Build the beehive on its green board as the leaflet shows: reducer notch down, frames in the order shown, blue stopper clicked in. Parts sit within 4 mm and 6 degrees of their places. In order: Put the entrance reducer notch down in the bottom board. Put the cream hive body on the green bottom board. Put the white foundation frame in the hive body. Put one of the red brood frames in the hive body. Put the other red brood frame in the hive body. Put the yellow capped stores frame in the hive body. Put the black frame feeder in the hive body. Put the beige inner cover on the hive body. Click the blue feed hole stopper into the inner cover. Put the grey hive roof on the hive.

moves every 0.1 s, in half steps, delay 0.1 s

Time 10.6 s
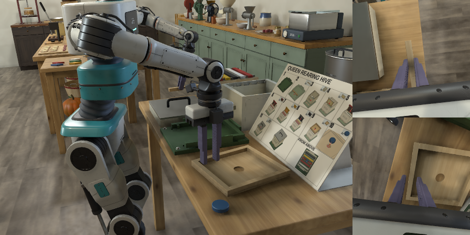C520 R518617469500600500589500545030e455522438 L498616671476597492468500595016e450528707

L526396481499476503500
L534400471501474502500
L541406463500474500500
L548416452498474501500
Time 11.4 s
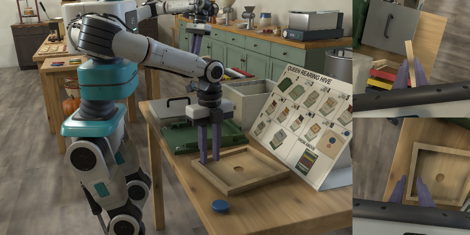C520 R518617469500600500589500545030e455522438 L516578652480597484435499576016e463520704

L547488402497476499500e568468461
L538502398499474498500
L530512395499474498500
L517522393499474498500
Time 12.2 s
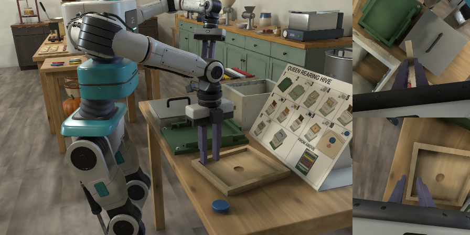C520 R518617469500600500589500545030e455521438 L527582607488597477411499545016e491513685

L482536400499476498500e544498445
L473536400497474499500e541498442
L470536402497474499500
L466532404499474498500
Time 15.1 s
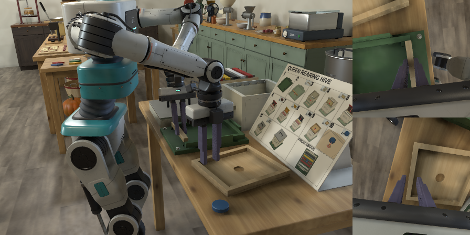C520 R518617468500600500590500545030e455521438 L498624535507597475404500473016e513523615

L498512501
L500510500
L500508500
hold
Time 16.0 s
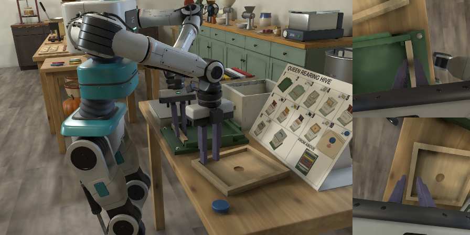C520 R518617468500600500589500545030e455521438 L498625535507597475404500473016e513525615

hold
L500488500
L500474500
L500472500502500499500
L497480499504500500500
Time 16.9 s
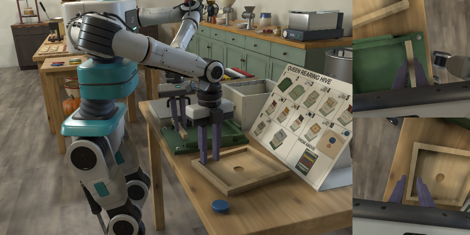C520 R518617468500600500590500545030e455521438 L497620535507597477404501473016e513521614

L500502500
L502506499
L502510499
L500510500
L500510500
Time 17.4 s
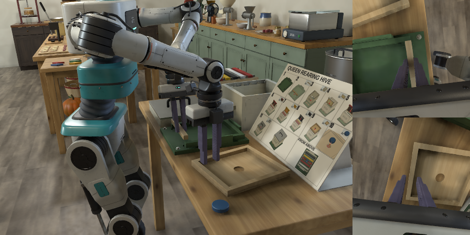C520 R518617469500600500589500545030e455521438 L498621534507597477404500473016e513522614

L500510500
L502512499
L503512501
L501510502
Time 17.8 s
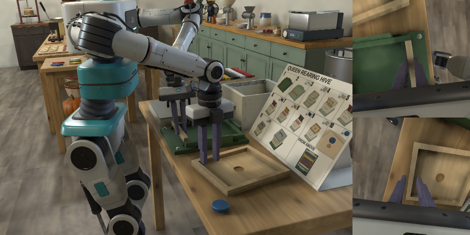C520 R518617469500600500589500545030e455521438 L498623534507597477404500473016e513523614

L501510502
L500512500
L500512500
hold
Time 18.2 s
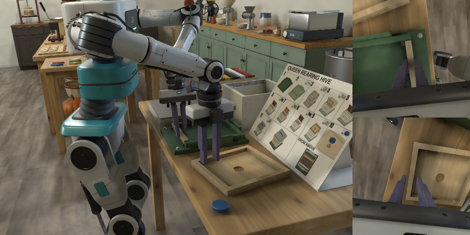C520 R518617469500600500589500545030e455521438 L498626535507597477404500473016e513525614

L500502500
hold
hold
L500502500500500500511
hold
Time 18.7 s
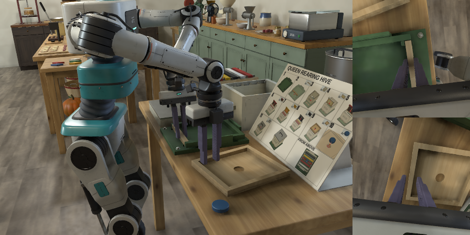C520 R518617469500600500589500545030e455521438 L498627535507597477404500473016e513526614

hold
hold
hold
hold
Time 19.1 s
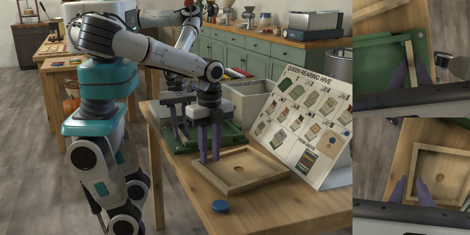C520 R518617469500600500589500545030e455521438 L498627535507597477404500473027e513526614

L500490500501498502500
L500464500501496502500
L502440503502490499505
L508424514504480500500e499444514
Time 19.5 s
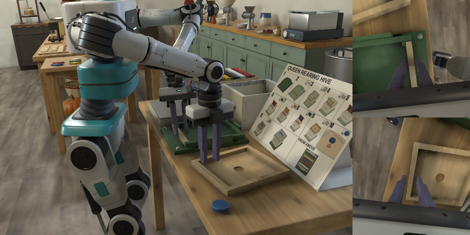C520 R518617469500600500589500545030e455521438 L498622535507597477405500470032e513524614

L514420529505470501500e498440524
L526424541506466503500e498446538
L536432551505466504500
L546442557505464504500
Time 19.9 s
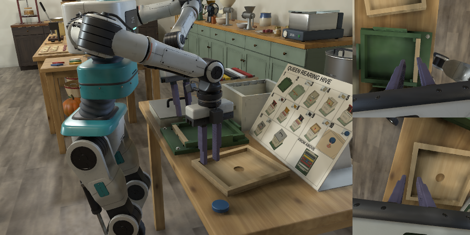C520 R518617468500600500589500545030e455521438 L501607540510598482412501453032e512512620

L553450560506464503500
L560458560506466503500
L565466562505466504500
L566474564505464504500
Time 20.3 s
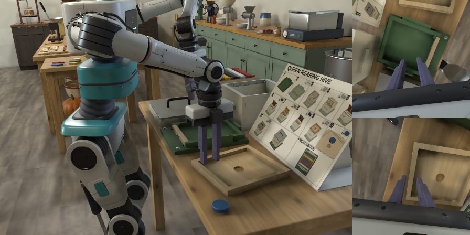C520 R518617468500600500589500545030e455521438 L515594555512599489430500429032e512505632

L568478563504464502500
L568484563504466502500
L569488564503466505500
L569492564503464505500
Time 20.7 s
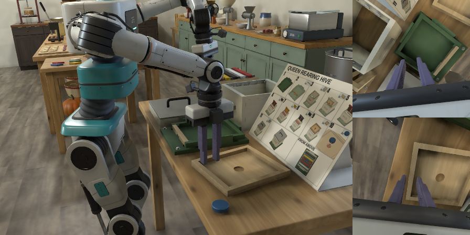C520 R518617468500600500589500545030e455521438 L529590569511599494452500412032e510504643

L567496565503464505500e493498527
L567496565503466505500
L567498565502466503500
L565502566502466503500
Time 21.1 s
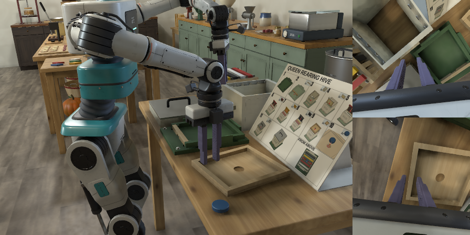C520 R518617468500600500589500545030e455521438 L543588581508600498474500404032e509504650

L564504567502464503500
L564504567500464504500
L562506568500466504500
L560508569500466504500
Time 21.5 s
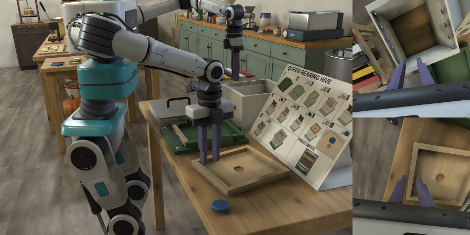C520 R518617468500600500589500545030e455521438 L559589598504600500504500400032e509507654

L556508565500468504500
L543508551501474502500
L529506534501482502500
L514502517
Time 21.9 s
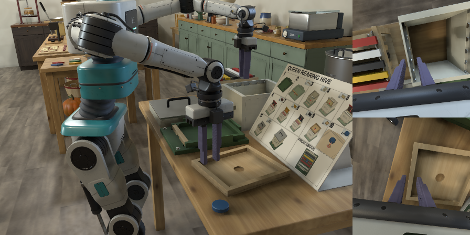C520 R518617469500600500589500545030e455521438 L569591611500600500526500403032e509512655

hold
hold
hold
L502526499
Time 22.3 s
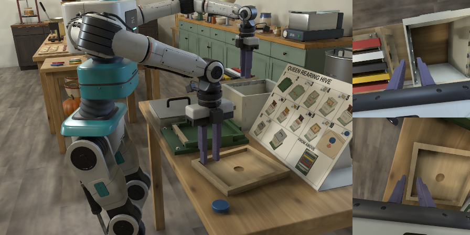C520 R518617468500600500590500545030e455521438 L570591612500600500527500404032e510512654

L504552500
L504566500
L503568501
L500570500
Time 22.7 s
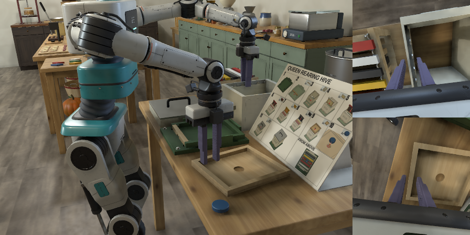C520 R518617469500600500589500545030e455521438 L571600612500600500527500404032e511517653

L500568500
L502554499
L502538499
L500520500
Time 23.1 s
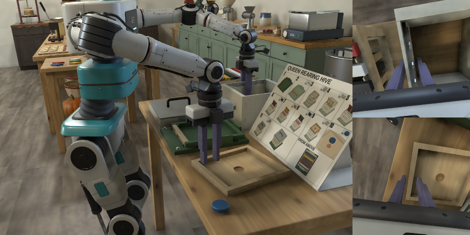C520 R518617469500600500589500545030e455521438 L571615612500600500527500404032e512525652

hold
hold
L500500500500500500468
hold
L500502500
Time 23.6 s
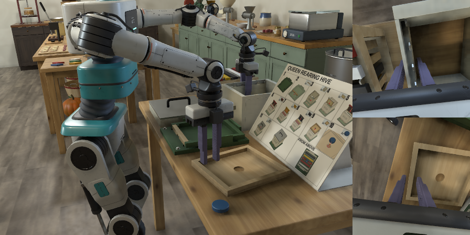C520 R518617469500600500589500545030e455521438 L571617612500600500527500404032e512526651

hold
hold
hold
L497472499
L495438499e494456510
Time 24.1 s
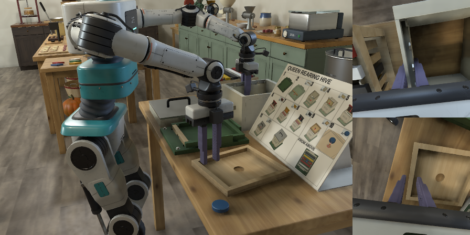C520 R518617468500600500589500545030e455521438 L571617612500600500527500404016e512526651

L486408492
L470394487
L445406485
L429424481
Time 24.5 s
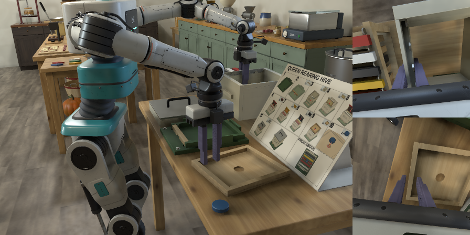C520 R518617468500600500590500545030e455521438 L567602612500600503527503404016e510515655

L413446476
L405460471
L403478463
L405492455
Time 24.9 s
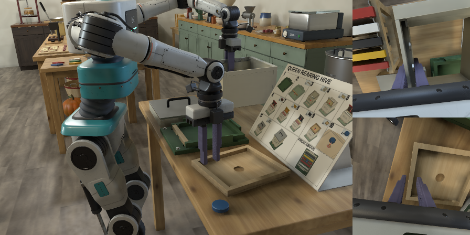C520 R518617469500600500589500545030e455521438 L552590608500600503528502404016e504506664

L410506443e496486498
L417514432e506488478
L429522423
L441526416
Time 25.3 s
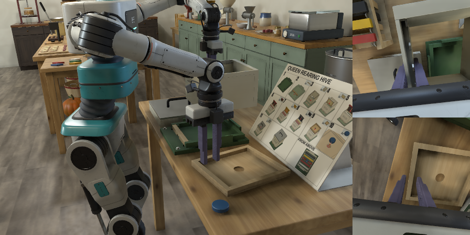C520 R518617469500600500589500545030e455521438 L529591596500600503528503404016e504502661

L449530411493500499500
L457528412
L465522426
L476514447
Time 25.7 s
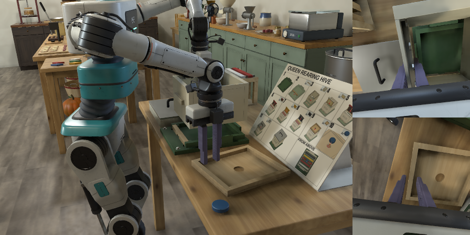C520 R518617468500600500590500545030e455521438 L518599577500600503528503404016e510504645

L489506472
hold
L501496497
hold
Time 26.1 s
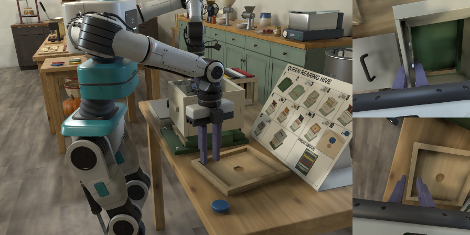C520 R518617468500600500589500545030e455521438 L514601570500600502528502404016e512506638

L500498500494500497500
L500510500492500498500
L500522500
L502524499
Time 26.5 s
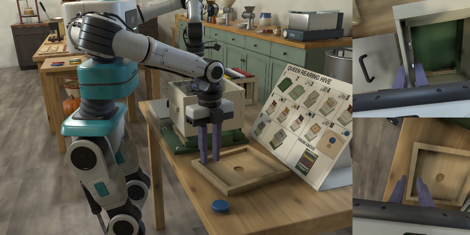C520 R518617468500600500589500545030e455521438 L514603570500600501528501404016e512507639

L503516498494500497500
L502508499
L502504499
L502502499
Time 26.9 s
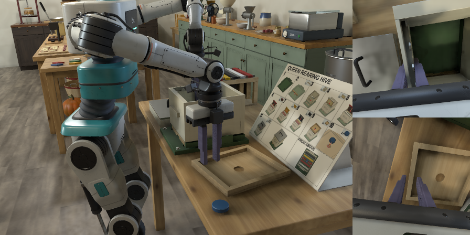C520 R518617468500600500590500545030e455521438 L515608570501600500528500404016e512509639

hold
hold
hold
L502494499
L504496500
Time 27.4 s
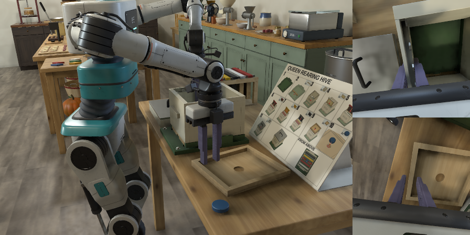C520 R518617468500600500590500545030e455521438 L515609570500600500528500404016e512510639

hold
hold
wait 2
L502500499500500500514
hold
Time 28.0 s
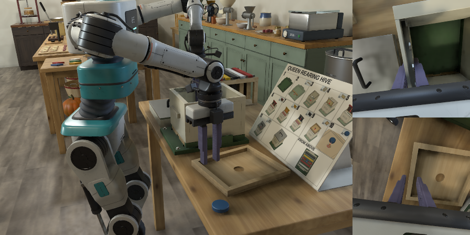C520 R518617468500600500589500545030e455521438 L515609571500600500528500404016e512510639

hold
L498500501
hold
hold
